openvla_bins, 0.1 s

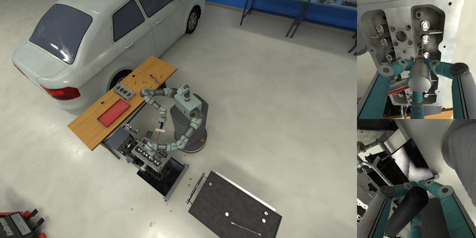R -192 64 1814, -11 60 79, 99 17 1, 3, tips 0 -7 146, 9 6 147, -11 4 148. L -260 378 1563, -1 56 83, -17 82 -55, 15, tips 0 24 145, 11 -5 146, -10 -3 146. Base. Camera 2515, -9 -49 -87

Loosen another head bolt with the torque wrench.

134 129 127 129 130 131 0 128 128 128 128 128 128 128 128 128 128 128 128 127 130 131 49 128 128 128 128 128 128 128 128 128 128 128 128
